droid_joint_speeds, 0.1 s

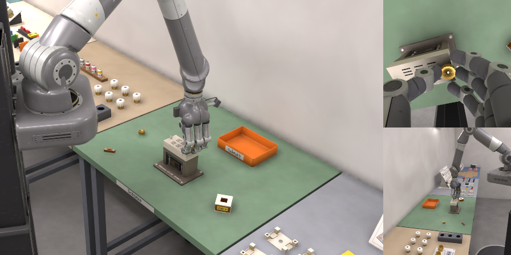R joints -34 47 -14 117 25 22 69, 487 167 129, 1 0 -100, 19 -98 0, 20, tips 0 -21 175, 30 12 176, 0 23 178, -30 12 176. Torso joints 963. Base. Camera 62 -1297 1123, 24 82 -52, 97 -25 4

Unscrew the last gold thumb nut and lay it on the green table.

[0.45, -0.04, 0.46, -0.03, -0.93, -0.01, -1.48, 0.97, 0.000, 0.000, 0.000, 0.000, 0.000, 0.000, 0.000, 0.000, 0.000, 0.000, 0.000, 0.000, 0.000, 0.000, 0.000, 0.00]
